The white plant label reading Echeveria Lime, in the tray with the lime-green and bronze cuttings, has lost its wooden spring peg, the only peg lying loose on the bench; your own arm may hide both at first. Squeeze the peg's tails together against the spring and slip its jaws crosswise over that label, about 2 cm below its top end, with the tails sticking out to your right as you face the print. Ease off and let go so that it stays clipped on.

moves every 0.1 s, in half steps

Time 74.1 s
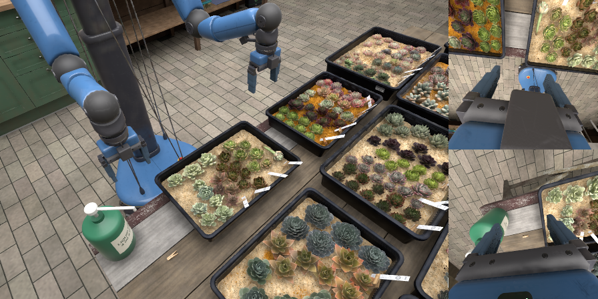C547 R426655374500600500579500561094e378610436 L529642454500600500421500439094e473607505

R500500500500500500460 L500500500500500500460
R503492497500494500460 L501494494497500497460
R508480490500484498460 L502482485489500490460
R514466482498476499500 L502472475484498485500
R519456479498468499460 L504462466481498480500
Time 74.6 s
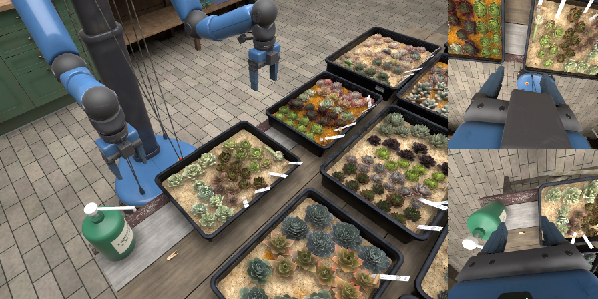C547 R429650371501600499570500572062e380608434 L530637450509599491422501438071e471608506

R525450475498464499460 L505454460478498479460
R527444469498464499468 L506450455478498479460
R527438467498464499500 L505448453478498479500
R527438467496462499500 L505448452479498481500
R527440469496462499500 L505446453481500482500
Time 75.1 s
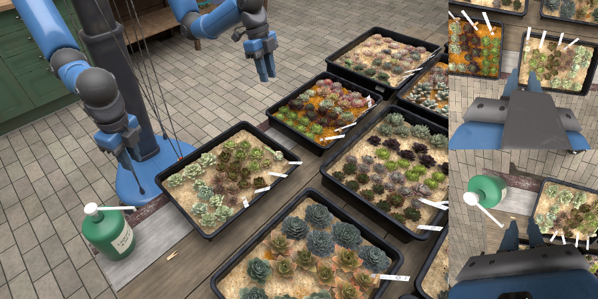C547 R436634362503600497540502592023e387600425 L531623437528592472423504436024e468609504

R527440469498464500500 L505444453482500484500
R529438468498464500500 L504446456483498488500
R529438468496464499500 L504448456485498489500
R529438468496464499500 L504446456487498489500
R527438467496464499500 L502446456489500490500
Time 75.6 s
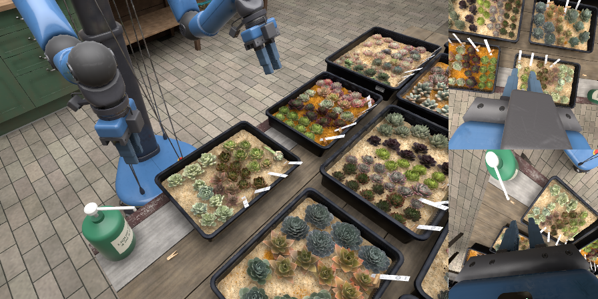C547 R444617353504600495505505600023e395586416 L532608424539583460424504435024e468606499

R527440467496464499500 L502446456490500492500
R527440467496464501500 L500448457492498494500
R529438468494464501500 L500448457493498498500
R529438468494464499500 L502448456494500499500
R527438469496464499500 L500448459496500499500
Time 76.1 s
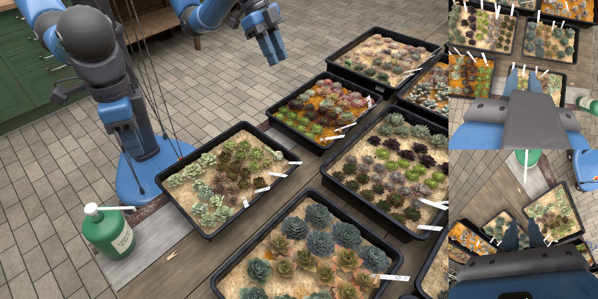C547 R452600344506600493471509595023e401569408 L533594412542579455425502434024e471599490

R527438469496464501500 L498448459
R526444471494464501500 L499452463498498500500
R522452474494464501500 L500458467499498502500
R516462480496468501500 L500468475
R511472487496476499500 L498478484499500502500
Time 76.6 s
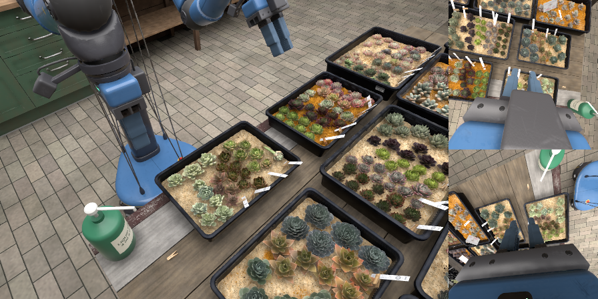C547 R458587337507599491441511580023e405547403 L533583403542579455426500433024e474589480

R506484492498486499500 L498488492
hold
L500498500
hold
hold
L500502500
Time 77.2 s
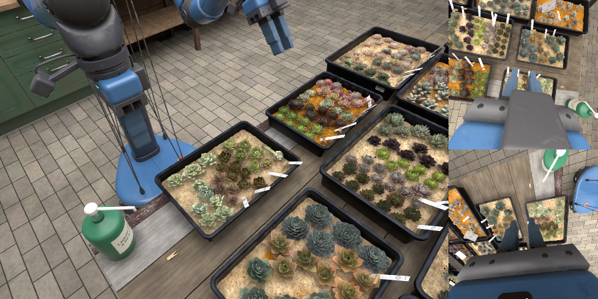C547 R459586336508599491438512578023e405544403 L533581402541579454426500433024e475587479

R500506502e500508502 L500506502e500508500
R500512502e500514502 L499512502e500514500
R500520500e500520500 L498518500e500520500
R500524500e500526500 L500524500e500526498
R498530500e500532500 L500532500e500532500
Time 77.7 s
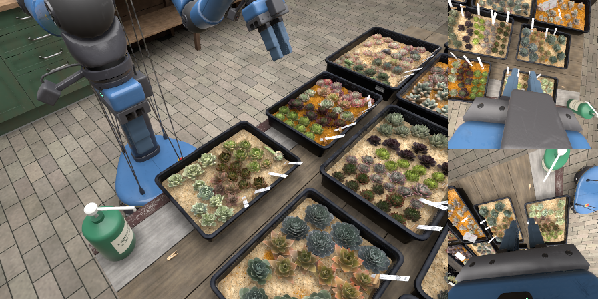C547 R459590336508599491438512578023e405548403 L532586402541579454426500433024e475592479

R500536500e500536500 L500536500e500536500
R500542500e500542500 L500542500e498542500
R498548500e500546502 L500548500e499546502
R498550500e500548502 L500550500e497546503
R500542500e500542502 L500542500e498542500
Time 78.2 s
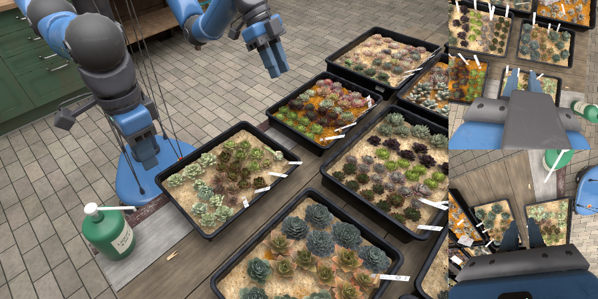C547 R459603336508599491438512578023e405560403 L533599402541579454426500433024e474603480

R500538500e500540500 L499538502e500540500
R500538502e500540500 L499538502e500540500
R499538502e500540500 L500538500e500540500
R500538500e500540500 L500538500e500538500
R500538500e500538500 L500536500e500538500
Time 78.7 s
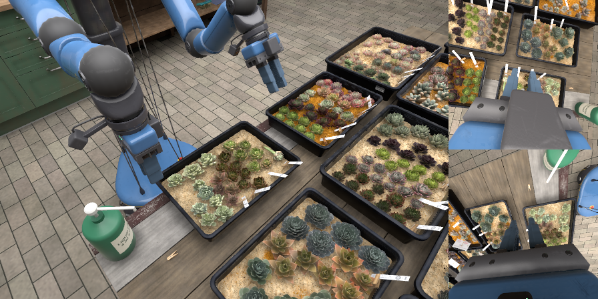C547 R459614336508599491438512578023e405571403 L533610402541579454426500433024e474615480

R500536500e500536500 L500536500e500538498
R500538500e500540500 L500538500e500540500
R498542500e500542500 L499542502e500542500
R498540500e500542500 L499540502e500540500
R500536500e500540500 L500538500e500538500
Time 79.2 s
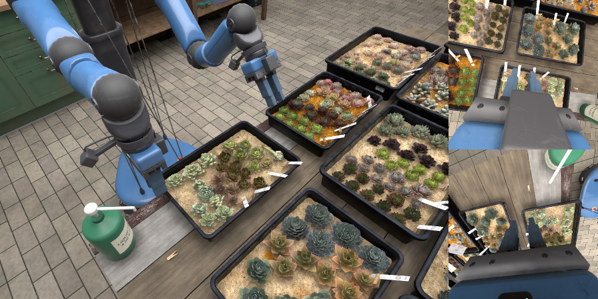C547 R459625336508599491438512578023e405583403 L532621402541579454426500433024e474626480

R500536502e502538501 L500536500e500538498
R500536502e502538501 L500536500e500538498
R500540500e500540500 L500540500e500540500
R500540500e500540500 L500540500e500540500
R498540500e500540500 L499540502e500540500
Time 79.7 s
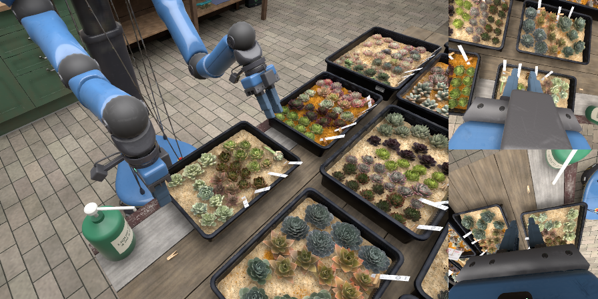C547 R459636336508599491438512578023e405594403 L533632402541579454426500433024e474637480

R498538500e500540500 L499538502e500538500
R500536500e500538500 L500536500e500538500
R500536500e502538500 L500536500e500538498
R500540502e500542502 L500540500e500540500
R500540500e500542502 L500540500e500540500
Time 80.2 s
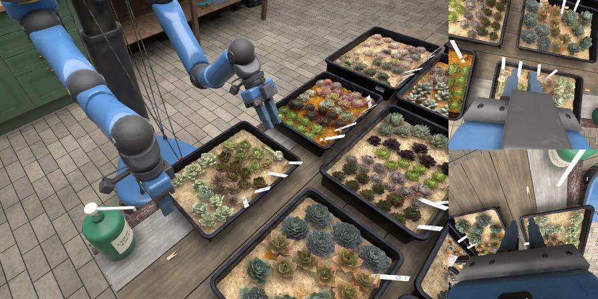C547 R459647336508599491438512578023e405605403 L533643402541579454426500433024e474648480

R500540500e500540500 L500540500e500542500
R498542500e500542500 L498542500e500542500
R498540500e500542500 L499538502e500540500
R500538500e500540500 L500538502e500540500
R500538500e500540500 L500538500e500540500
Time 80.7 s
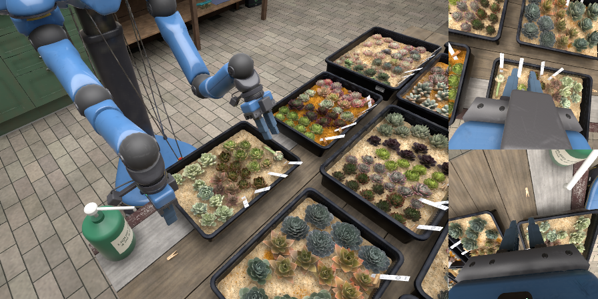C547 R459659336508599491438512578023e405616403 L533654402541579454426500433024e474659480

R500538502e500540502 L500540500e500540500
R500538502e500540502 L500538500e500538500
R500536500e500538500 L500536500e500538500
R498540500e500540500 L498540500e500540500
R498538500e500538500 L498538500e500540500
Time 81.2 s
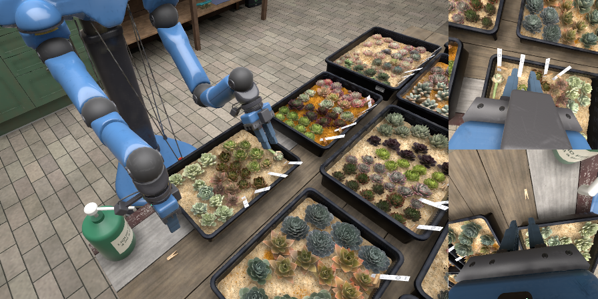C547 R459670336508599491438512578023e405627403 L533666402541579454426500433024e474671480

R500538500e500538500 L500536500e500538500
R500536500e500538500 L500536502e500538500
R500536500e500538500 L500538502e500538500
R500536500e500538500 L500536500e500538498
R500534500e502538500 L500532500e501536498
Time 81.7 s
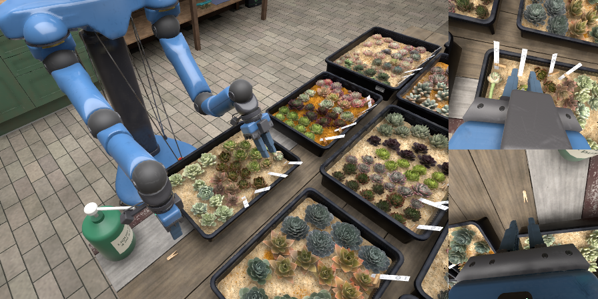C547 R459680336508599491438512578023e405638403 L533676402541579454426500433024e474681480

R500528500e502534500 L500528500e503534495
R500520500e502524500 L500522500e501526498
R499514502e500516500 L498514500e500516500
R499506502 L499506502
L499504502
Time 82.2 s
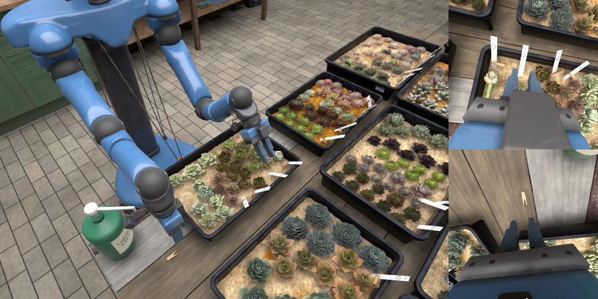C547 R459686336508599491438512578023e405644403 L533681402541579454426500433024e475687479

R500502500
R500502500
hold
hold
R495522495498500500500 L505516495
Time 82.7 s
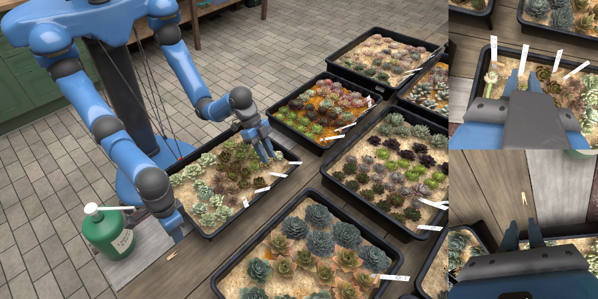C547 R459686336508599490438513578023e405644403 L533682402541579454426500433024e475687480

R489548490 L512534489
R491570490 L517544484500498500500
R497580495 L519546479
R500572500498498500500 L518540479
R500554502 L515530484
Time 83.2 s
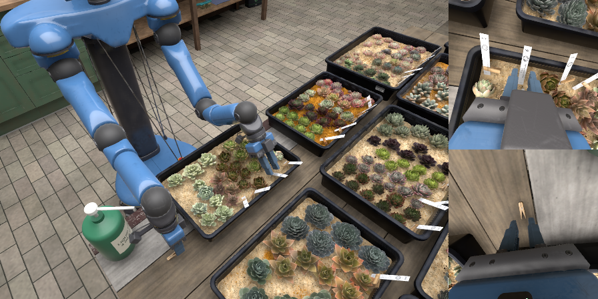C547 R457705334507599489438513577023e404652403 L537693397541579455426500432024e475688480

R500532502 L510516491
R500514500 L503506497
hold
R500500500
L500498500
hold
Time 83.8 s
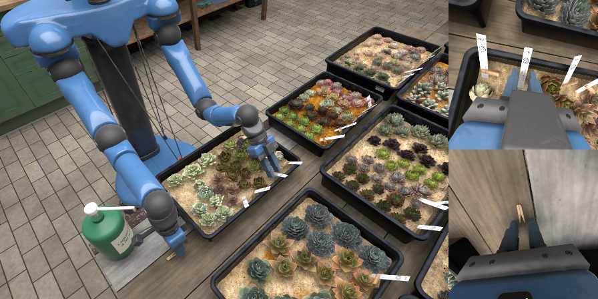C547 R457708334508599489438513577023e404653404 L538695396541579455426500432024e475688480

R500498500500500500486 L500500500
R500502502501502498500 L501502498
R500504502 L503504497
R500504500 L503502497
hold
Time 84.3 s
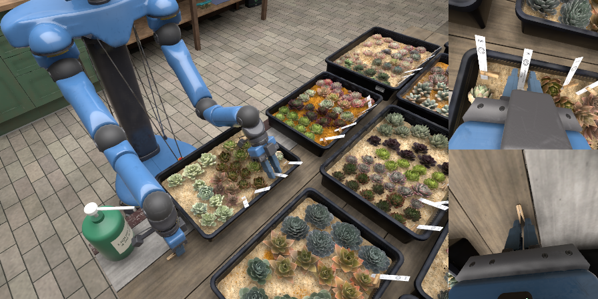C547 R457709334509599490438513578010e403653404 L539696395542579454426500432024e475688480

hold
L498500500502500500488
hold
hold
hold
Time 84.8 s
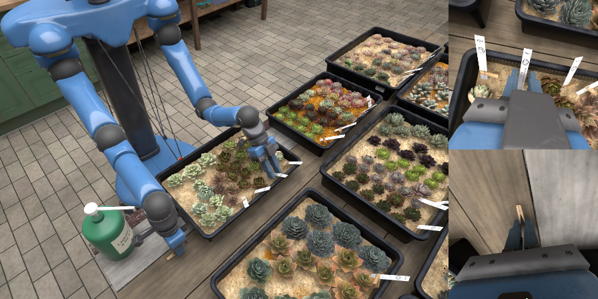C547 R457709334508599490438513578010e403653404 L539696395542579455426500432018e475687480

hold
hold
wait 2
R498486500 L500494500
R498468500 L500486500
R500444500 L500474502
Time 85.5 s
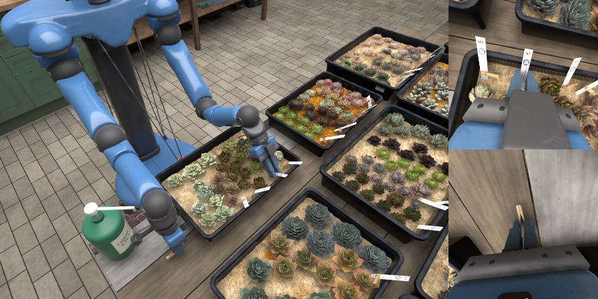C547 R457706334509599490438513578010e403653404 L539694395542579455426500432014e475687480

R500426500 L500466502500502500500
R500420502 L499464502504508499500
R501426504502498500500 L497468503508516498500
R511442518503492497500 L497474503510524500500
R521460536506484492500 L497478503515528501500
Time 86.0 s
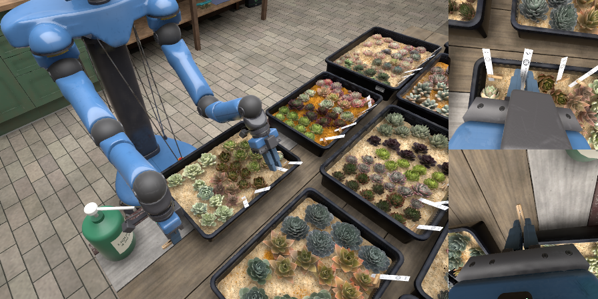C547 R458686336510599491437513576010e405646403 L538686396537581455419504441014e478682477

R530476548509474487500 L497484503515530501500
R533482552509470485500 L497486503512532499500
R534486555510468483500 L497490505512532499500
R537488557510468481500 L495490505513532501500
R536490555507468480500 L495490503513534501500
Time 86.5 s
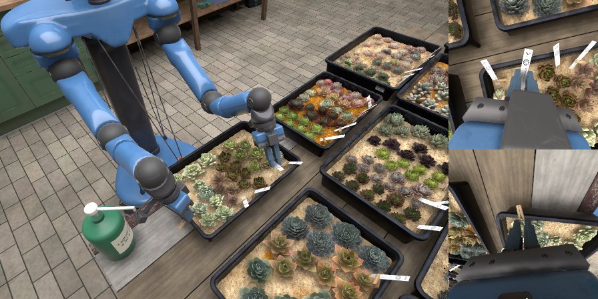C547 R468681350525597504420518557010e406653405 L537682397523587456405510469014e483675476

R536492555507470480500 L497492503510534500500
R536492555505470480500 L497494505508532500500
R536492555505470478500 L495496505508532500500
R536492555504470476500 L495494503506534501500
R538492554503470477500 L495494503506534501500
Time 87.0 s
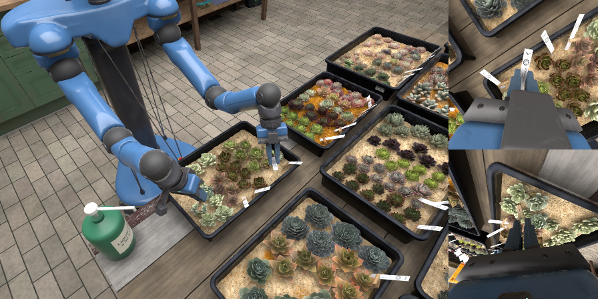C547 R478679365541589518412534533010e406661409 L536681398509591459401511502014e487669475

R538492554502472475500 L497494505506532501500
R538494554502474475500 L497496505504532501500
R538494554502474473500 L497498503504534501500
R538494554500472473500 L495498503502534501500
R538494553497474472500 L495496505502534501500
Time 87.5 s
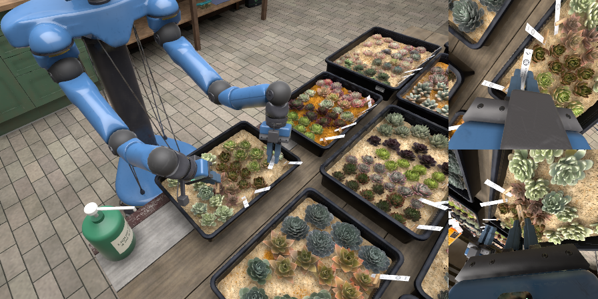C547 R489677381555577531417555510010e407668413 L535680399496592462407510534014e491662475

R538494553499476471500 L497496505502534501500
R540494552499476471500 L497496503500534502500
R540494552497478470500 L495498503499534502500
R539494550497478470500 L495496505499534502500
R541494550495478470500 L495496505499534502500
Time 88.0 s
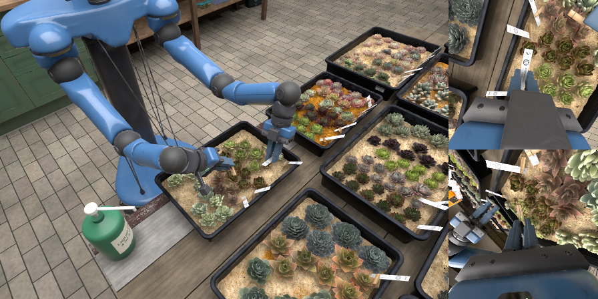C547 R500676395566561543435576491010e408674419 L534680400482592466423508563014e494654475

R542494547494480468500 L497496505497534503500
R542496547496482466495 L497498505497532503500
R544498545494484467495 L497496505497526503500
R546498538494486468495 L497496503496518501500
R542498527496488474500 L499498502498508500500
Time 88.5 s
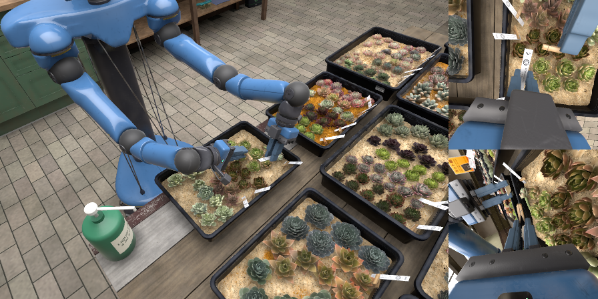C547 R513675407574542553464591478006e411677424 L533679401471591469442509581014e497646475

R534500514495492481500 L498500500500502500500
R522500505497496488500
hold
hold
R500500500500500500490
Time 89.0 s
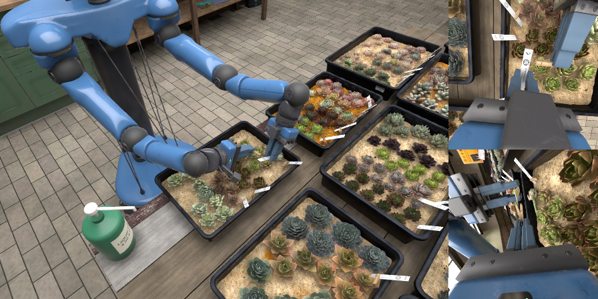C547 R518675409575536555474593474005e413675424 L533679401471591470443509582014e497645475

R500500500
hold
hold
hold
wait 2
R503500497499502502500
